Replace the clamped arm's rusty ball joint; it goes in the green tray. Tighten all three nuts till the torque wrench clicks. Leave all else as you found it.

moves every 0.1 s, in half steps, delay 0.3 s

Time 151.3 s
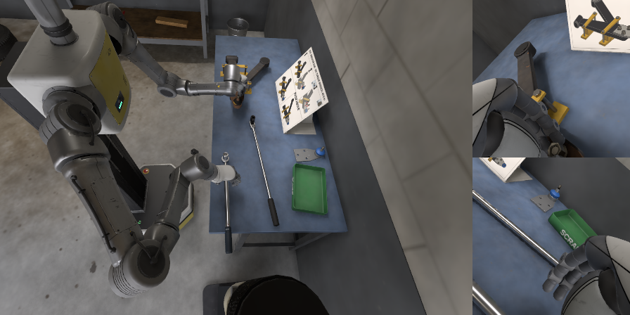C560 R503723351500600500597500526043t514521634i525581635m507580636r489581631e455646262 L523736495501600499476499403010t516463634i525436635m507437634r489454560e431709473

L499496504501388501500t501481493e614420399
L496498499503428503500t501480493i498507498
Lt501480493i499505498e536468471
L494498500501496501500t500483494m500507497
Lt500483494
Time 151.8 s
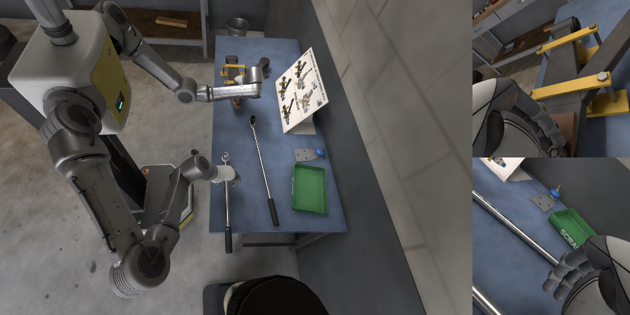C560 R504723351500600500597500526043t514521634i525581635m507580636r489581631e455646262 L524735495501600499563499423009t517462634i526438635m506436634r489454560e456695453

Lt500484494i498506498
Lt500487496i499504499m500505498
Lt500496499i499502500m500502500
L494498500500504500500t500501500i501500500m500499500
L494500500500512500500e492508512
L494500500500526500500i500499499e477522525
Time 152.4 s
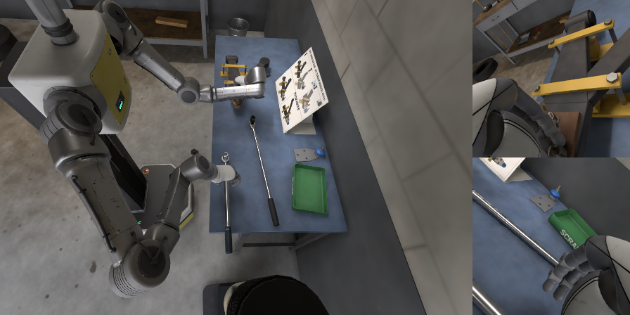C560 R503723351500600500597500526043t514521634i525581635m507580636r489581631e455646262 L524735495500600500565500424009t516462634i526438635m506435634r489454560e456694451

L496500502500560500500t500500499m500499500
L496500502499596499500t500502500i499497500m500497500e418560541
L496498502499616499500t500503500i500496500m500496500
L494498500500620500500t499503500i500496500m500498500
L496498502500620500500r500501502e401542591
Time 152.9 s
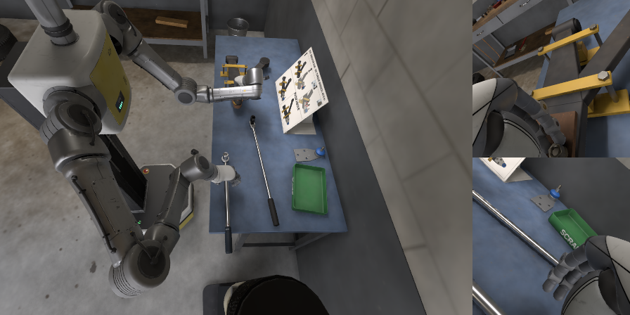C560 R503723351500600501597500526043t514521634i525581635m507580636r489581631e455646262 L523736495500600500540501408014t516465634i526436635m506434634r489454560e446703457

L497500500499620499500m500499501r500501505e404524634
L496502502499622499500t500501500i500498501r500501506
L494500500497622500500r500501506e423488631
L496498499496620499500m500499500r500501505
L496498499496620499500i499500500r500501505
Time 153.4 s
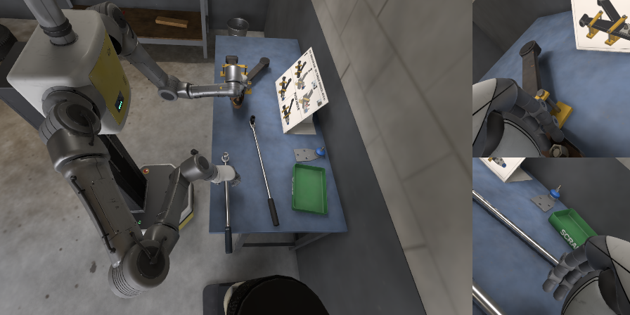C560 R503723351500600501597500526043t514521634i525581635m507580636r489581631e455646262 L523735495499600501441501419021t515468634i526431635m506431635r489455563e422711482

L496498499496620499500r500501503
L497498500496620499500
L497498500496620499500
L496498502496620499500e549402590
L496498502494620500500
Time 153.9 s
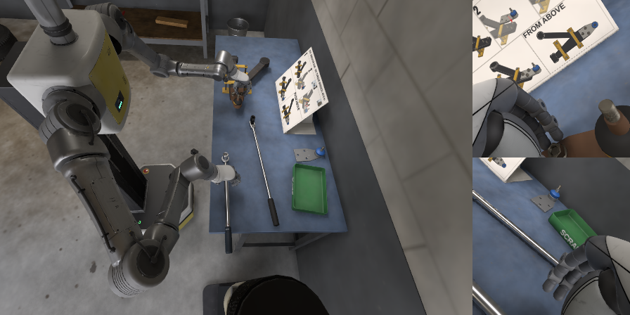C560 R503723351500600500597500526043t514521634i525581635m507580636r489581631e455646262 L523736495499600502401499510023t515469634i525430635m506430635r489456571e414698514

L496498499496620502500i500505499e593428521
L493498499497620503500i501509498
L489498495497620503500t500498500i501510498m500501500
L484498496499622504500t500493499i502514498m500503499r500500498
L476498499500618506500t501488497i504517497m500505498r500500497e616448447
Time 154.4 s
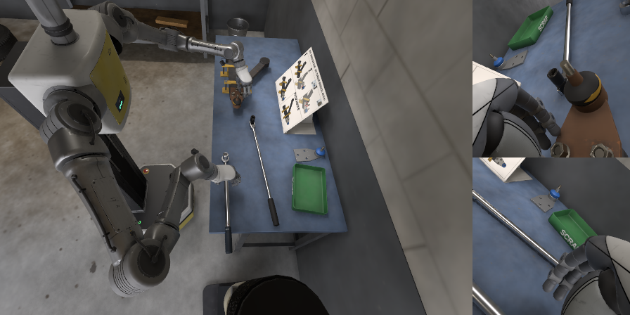C560 R504723351500600500597500526043t514521634i525581635m507580636r489581631e455646262 L525736496501600502458499591029t515469634i523418637m506430635r489457571e432678526

L469496504500580508500t501485495i506520496m500507497r500500497
L462498511500538508500t500489496r500500497
Lt499497499i508514497m501501500r500500497
Lt498513503i503498501m501493503r500500504
Lt498511502i501496502m501492503
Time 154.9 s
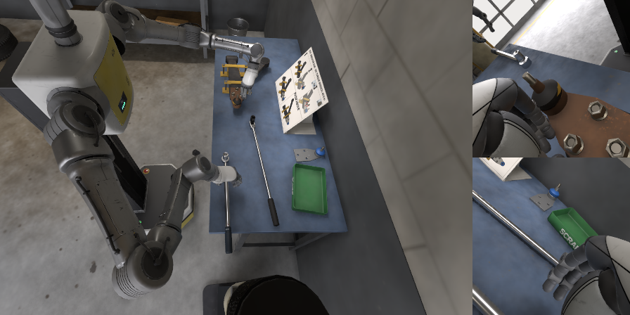C560 R505724350499600501597500525043t514521634i525581635m507580636r489581631e455646262 L528736493502600500537499593009t518456631i519425636m505436632r489456568e451669519

L500506497t499502501i501497501m501500501
Lt501483495i499506498m500509497r500499499
L498498496501500501500t504468489i498514496m499516494r500500497
L494496500500498500500t504468486i498515495m499515493r500500497
L493496499500496500500t502474489i498511496m499510496r500500497
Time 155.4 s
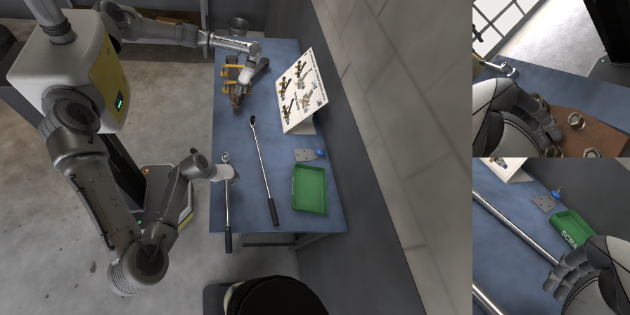C560 R503723352500600500597500526043t514521634i525581635m507580636r489581631e455646262 L523736496500600499541500591021t515468634i526430635m507431635r489457571e452669518

L493496499500488500500t503472487i498513495m499511495r500500497
L494496497500474500500t503472487r500500497
L494498497500440500500t503470487i498514495m500512495r500499497
L493498499500406500500t503471487m500510495r500499497
L490498499500386500500t502472487m500509496r500499497
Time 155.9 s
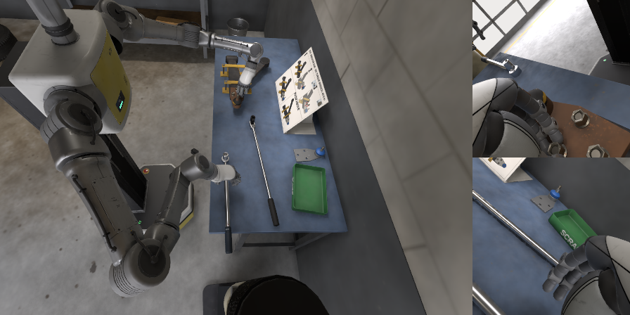C560 R503723351500600500597500526043t514521634i525581635m507580636r489581631e455646262 L524736496500600500535500594008t517460633i525434634m506438633r489456566e450670519

L490498499499380499500t502474489i498513496r500499497
L493498496500380497500t502476490i498512496m501508497
L494498495500382497500t501477491r500499498e407556497
L494498495499382499500t501479491i498512496m501507497r500499499e424576464
L496500493499382499500t501480492i498511497e444594431
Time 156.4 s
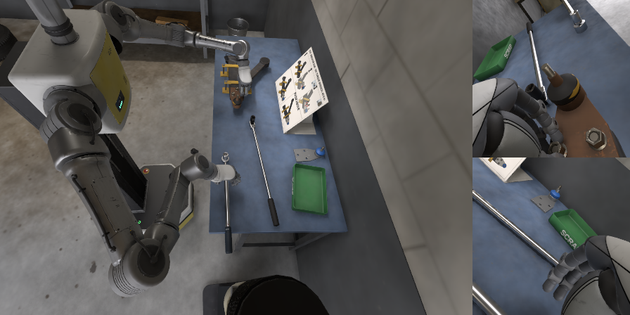C560 R503723351500600500597500526043t514521634i525581635m507580636r489581631e455646262 L523736496499600501451499587007t517460633i525434635m505438633r489455562e425678529

L496500493500382497500t500481493i498510497m500507497e467600403
L497498494501382499500t500481493m500506497
L498498496501380499500t500482493i499509497
L500500494503380500500t500482493i499508497m500505498
L501498496503382500500t500482493
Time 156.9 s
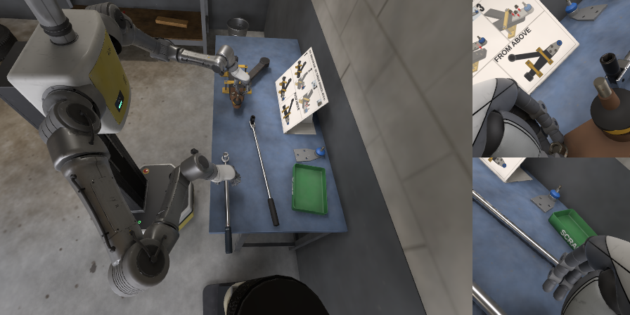C560 R503723351500600500597500526043t514521634i525581635m507580636r489581631e455646262 L523735496500600499400500503008t517461633i525434635m507438634r489454560e413700512

L500498497503382500500t500482493
L501498499501380501500t500481493e587502390
L501498499501380501500t500480492
L500498500501382501500t500480492
L501498501503382500500t500480492
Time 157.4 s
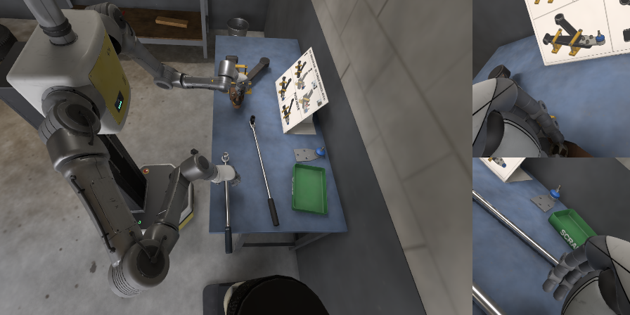C560 R503723351500600500597500526043t514521634i525581635m507580636r489581631e455646262 L522735495500600499447499415009t517461633i526435635m507438634r489454560e427710480

L503496506503380500500t500480492i498508497e614436399
L502496504501388501500t500479492m499506498e616420392
L500500500501428501500t501477491e580436424
Lt501477491
L496498504503494500500t500480492i499510497m500506497
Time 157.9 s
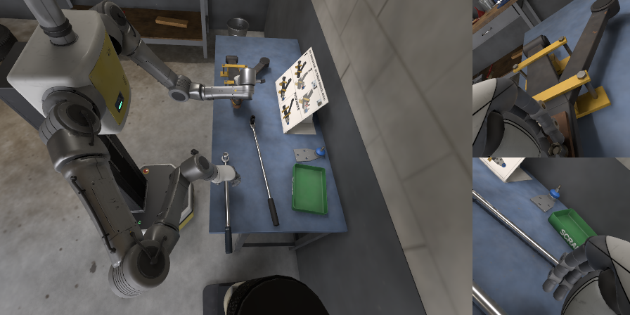C560 R503723351500600500597500526043t514521634i525581635m507580636r489581631e455647262 L523735495501600499547499412009t517462633i525435634m507438634r489454560e453698455

Lt500481492
Lt500480492
L496498504500500500500t500485495i499507498m500504498
L496500504500502500500t500495498i499502499m500502499
L496500504500504500500t500501500i500499500m500499500
